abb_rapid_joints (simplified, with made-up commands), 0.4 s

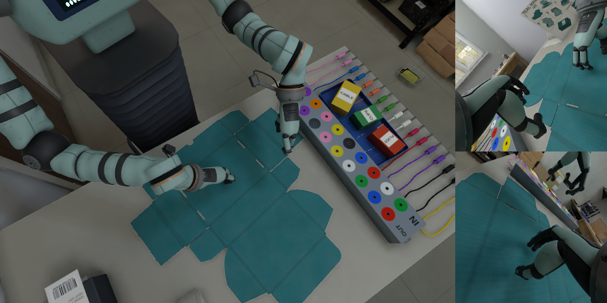R joints 36 17 -33 82 67 -78 1, 495 -36 27, -1 0 -100, 53 85 -1, 44, tips 12 11 104, 18 67 105, 3 68 105. L joints 30 17 -8 95 60 -87 14, 546 145 115, 12 -11 -99, -83 54 -16, 29, tips 13 -11 91, 13 -68 92, 5 -36 62. Torso joints 344. Base. Camera 638 -114 697, -26 22 -94, 66 75 0
T_ROB_R: MoveAbsJ [36.1,17.3,-32.5,82.4,67.3,-77.7,1.4], v10, fine, tool0;
T_ROB_R: g_MoveTo 43.7;
T_ROB_R: Set_thumb [12.4,11.2,104.4];
T_ROB_R: Set_index [17.7,67.4,105.1];
T_ROB_R: Set_middle [3.5,67.6,104.9];
T_ROB_L: MoveAbsJ [29.8,16.8,-8.0,95.3,59.9,-87.1,14.2], v10, fine, tool0;
T_ROB_L: g_MoveTo 28.7;
T_ROB_L: Set_thumb [13.2,-10.9,90.7];
T_ROB_L: Set_index [13.3,-67.8,91.8];
T_ROB_L: Set_middle [5.2,-36.5,62.3];
Set_torso [344.4];
Set_base [0.0,0.0,0.0];

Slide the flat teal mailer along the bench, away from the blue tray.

T_ROB_R: MoveAbsJ [34.1,17.1,-33.1,81.9,65.5,-75.0,-0.4], v40, fine, tool0;
T_ROB_R: g_MoveTo 43.5;
T_ROB_R: Set_thumb [12.3,11.3,104.3];
T_ROB_R: Set_index [17.7,67.5,105.1];
T_ROB_R: Set_middle [3.5,67.8,104.8];
T_ROB_L: MoveAbsJ [29.9,18.9,-7.2,92.0,67.9,-83.7,3.0], v40, fine, tool0;
T_ROB_L: g_MoveTo 28.4;
T_ROB_L: Set_thumb [13.2,-11.1,90.0];
T_ROB_L: Set_index [13.1,-67.8,92.1];
T_ROB_L: Set_middle [5.1,-35.8,62.3];
